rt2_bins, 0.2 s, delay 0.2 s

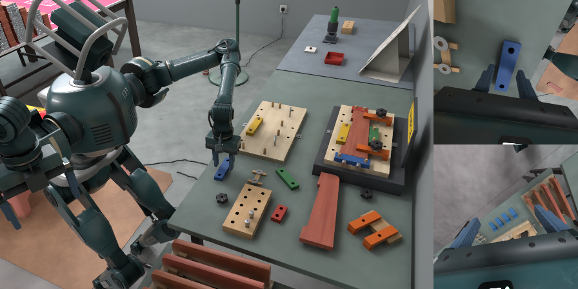R 350 -377 1087, 1 0 -100, 26 97 1, 110. L 399 193 809, 0 0 -100, -98 -20 0, 45. Base. Camera 926 -588 1605, -46 65 -60, 83 56 -3

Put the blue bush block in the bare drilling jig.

0 128 128 128 128 128 128 0 128 128 124 128 128 128 244 128 128 128
